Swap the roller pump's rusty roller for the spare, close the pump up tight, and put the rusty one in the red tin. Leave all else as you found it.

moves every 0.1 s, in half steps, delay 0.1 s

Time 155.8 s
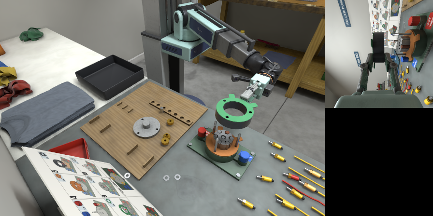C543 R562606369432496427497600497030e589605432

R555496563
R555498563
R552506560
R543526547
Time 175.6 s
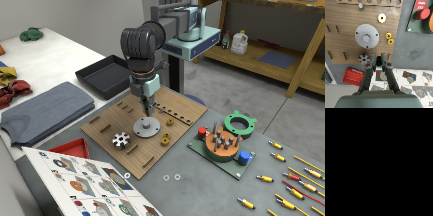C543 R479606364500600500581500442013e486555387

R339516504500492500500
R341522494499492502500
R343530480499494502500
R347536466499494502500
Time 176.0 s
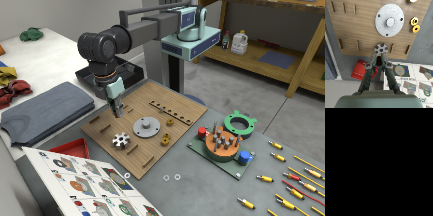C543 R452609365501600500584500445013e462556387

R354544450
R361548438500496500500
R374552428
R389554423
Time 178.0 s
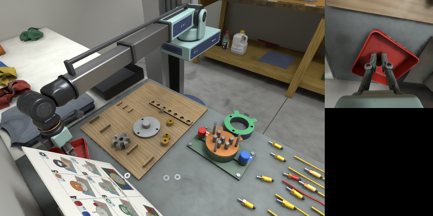C543 R409638345500600500586500448013e422582366

R500508500500500500512
hold
hold
hold
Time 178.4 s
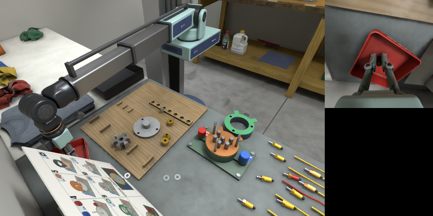C543 R409639345500600500586500448020e422583366

hold
hold
R500484500
R500468500
R503444503500496500500
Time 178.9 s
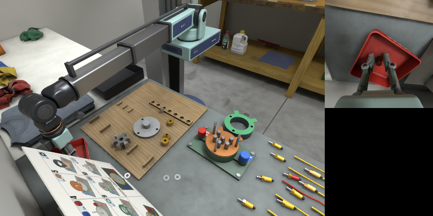C543 R409639345500600500586500448025e422583366

R512432512500492500512
R539428530500476500500
R572434551500458500524
R605444559500442500500
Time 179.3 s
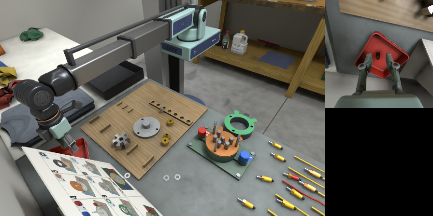C543 R413628348500600500589500455042e424574368

R628456556502434501511
R644472539502434501500
R648488525500434500511
R638514514500436500500
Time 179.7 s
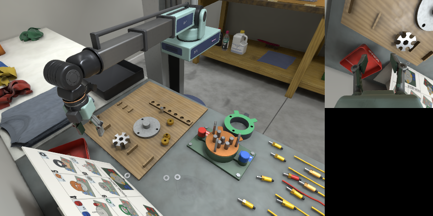C543 R434621356500600500600500490063e443567377

R616534509500438500504
R576546505501450498500
R542544503501464498500
R515530500
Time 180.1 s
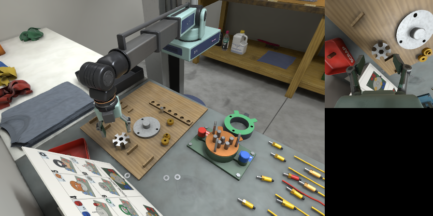C543 R452626358500600500597500524074e462571380

R504514500500492500500
hold
hold
hold
R500514500
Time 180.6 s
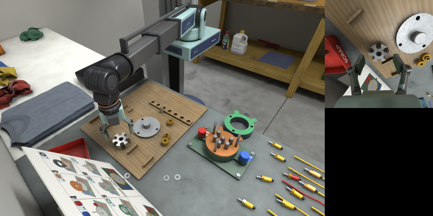C543 R453628358500600500596500530074e463574381

R500526500
R500538500
R500540500
R500538500
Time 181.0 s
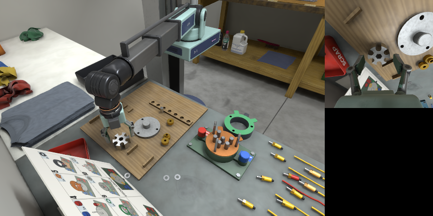C543 R453634358500600500596500529074e463578381

R500532500
R500522500
R500512500
hold
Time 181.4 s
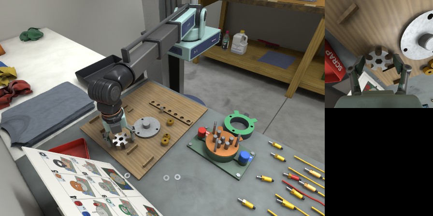C543 R453638358500600500596500529074e463582381

hold
R500500500500500500478
hold
hold
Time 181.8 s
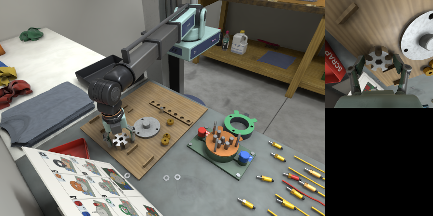C543 R453638358500600500596500529070e463582381

hold
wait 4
R500484500
R500466500
R500438500
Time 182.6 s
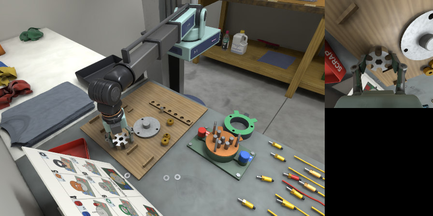C543 R453638358500600500596500529061e463582381

R503418499
R512392498
R528374497
R558372492
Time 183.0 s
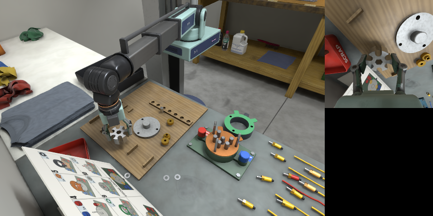C543 R453626358500600500596500529061e464572380

R590388489
R622420485
R642452483
R653478484
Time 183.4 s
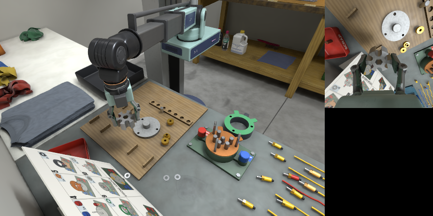C543 R466607356500600500596500529061e475555379

R656490483
R658496482
R657498481
R657498481
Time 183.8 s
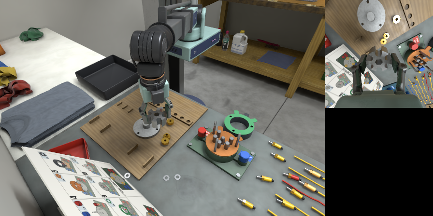C543 R492604353499600500596501529061e498553377

R658498482
R658498482
R656500483
R642510483
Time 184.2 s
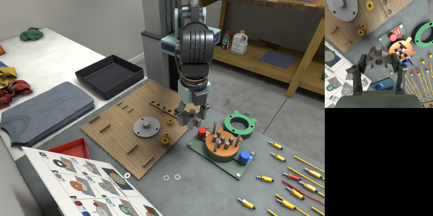C543 R519604350499600500596501529061e521553374

R622522485
R583536490
R543544497
R513548499
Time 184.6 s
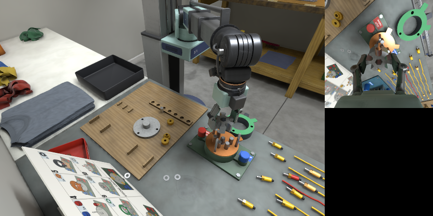C543 R540608347499600500596501529061e540556372

R502548501
R500544500
R499536502
R500524500
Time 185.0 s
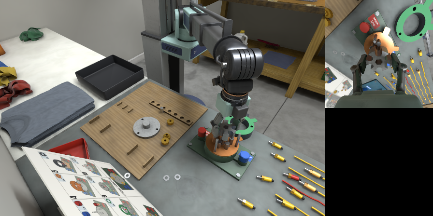C543 R542616347500600500596500529061e541563372

hold
hold
hold
R499500502
R499504502
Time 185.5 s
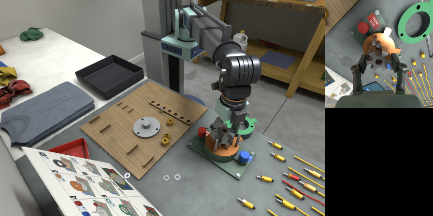C543 R542620347500600500596500529061e541566372

R499506502
R499506502
R500506500
R500506500
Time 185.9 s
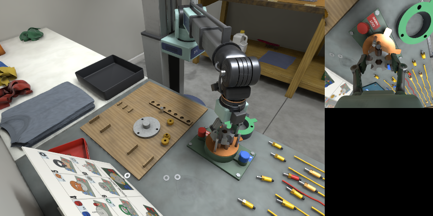C543 R542621347500600500596500529061e541567372

R500504500
hold
hold
hold
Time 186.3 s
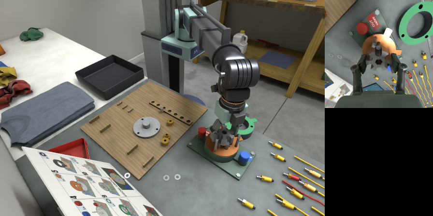C543 R542622347500600500596500529061e541568372

R500506500
R500514500
R500520500
R500522500
R499520502
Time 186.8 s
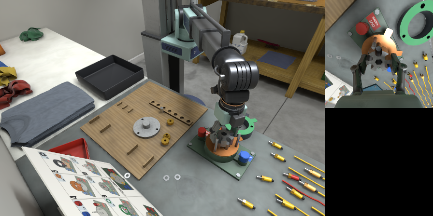C543 R542624347500600500596500529061e541570372

R499518502
R500512500
R500508500500500500511
R500504500
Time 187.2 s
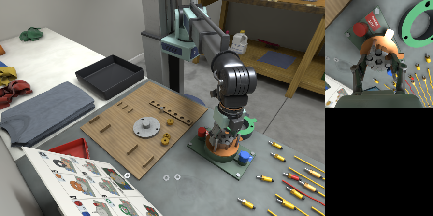C543 R542628347500600500596500529061e541574372

hold
hold
hold
hold
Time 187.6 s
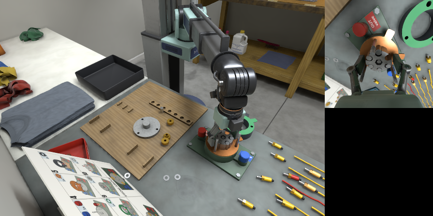C543 R542628347500600500596500529072e541574372

R500484500
R500468500
R500444500
R499428502500500500497
R496420505
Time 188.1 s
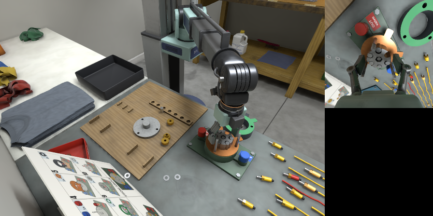C543 R542624347500600500596500529073e541570372

R485420513500500500492
R456440542
R425464572500500500494
R400484598
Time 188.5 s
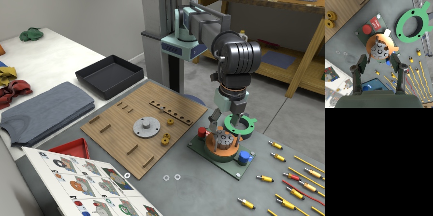C543 R539611350500600500596500529064e539559374

R390496607500500500494
R387498610
R387500610500500500494
R387500610
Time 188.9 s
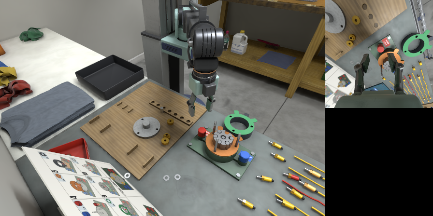C543 R522609366500600500596500529051e524557391

R387504610500500500493
R390518607
R397538601502500501493
R416570583
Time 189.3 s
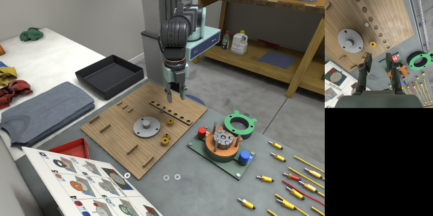C543 R503610385500600500596500529037e508558409

R439592561
R465590535
R482570516
R494540504
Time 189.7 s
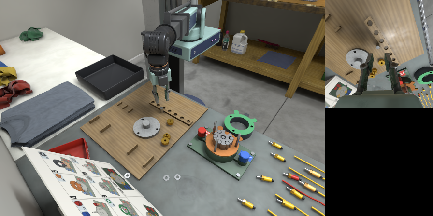C543 R491623397500600500596499529030e498570420

R499518502500500500497
hold
hold
hold
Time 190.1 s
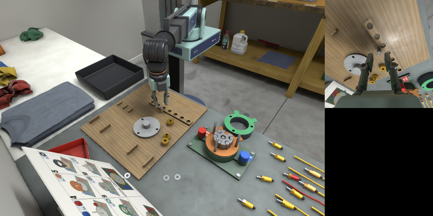C543 R490628397500600500596500529030e497574421

hold
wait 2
R500514500
R500526500
R499532502
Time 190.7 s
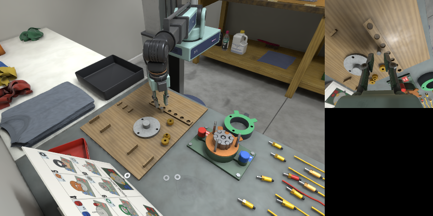C543 R490629397500600500596500529027e497574421

R499528502
hold
R500510500
hold
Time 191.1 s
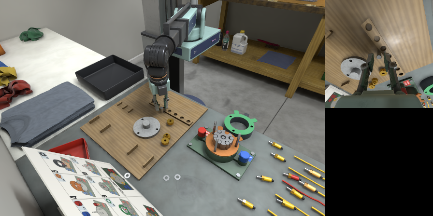C543 R490633398500600500596500529027e497578421

R500502500500500500481
hold
hold
hold
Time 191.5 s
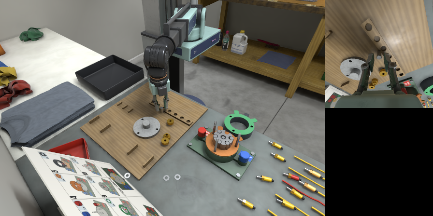C543 R490634398500600500596500529019e497579421

hold
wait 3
R500492500
R500480500
R500462500
